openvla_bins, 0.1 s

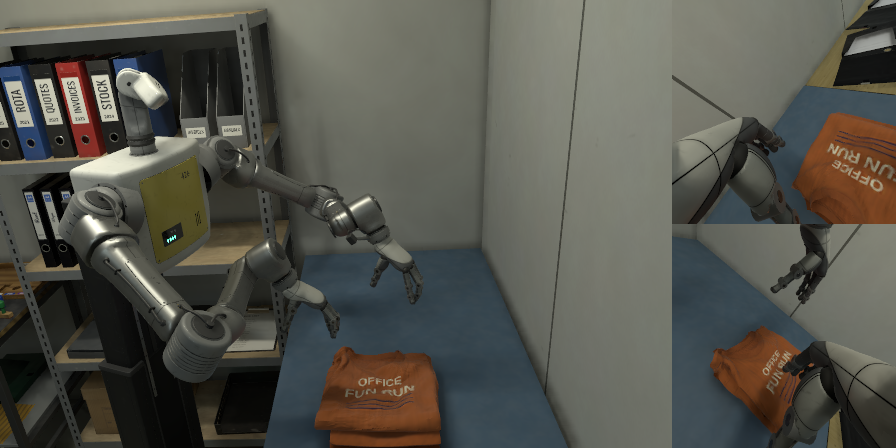R -70 267 1417, -7 92 39, 100 5 6, 104, tips 9 -10 133, 24 109 136, 6 113 135, -11 113 131. L 154 181 1488, -6 89 46, -88 -26 39, 104, tips 9 10 133, 25 -111 135, 7 -112 136, -11 -113 132. Base. Camera 1077, -7 -92 -40

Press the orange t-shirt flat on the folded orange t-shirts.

done
